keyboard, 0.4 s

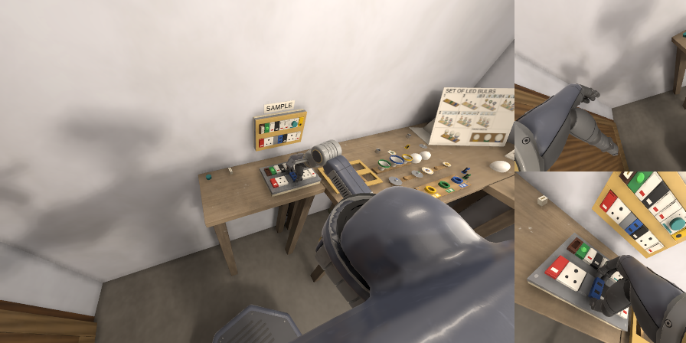R 160 534 518, 0 100 1, -33 0 95, 39, tips 14 19 124, 23 73 126, 6 73 125, -10 42 56, -22 41 51. L -468 272 30, 0 100 0, 57 0 -82, 96, tips 15 12 123, 21 -106 124, 4 -106 125, -13 -107 122, -28 -104 102. Base. Head -35 45. Camera 587, 0 70 71, 100 0 0

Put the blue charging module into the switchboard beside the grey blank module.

R> f2 x14 thumb -1 -2 0 index 0 1 0 middle 0 2 0
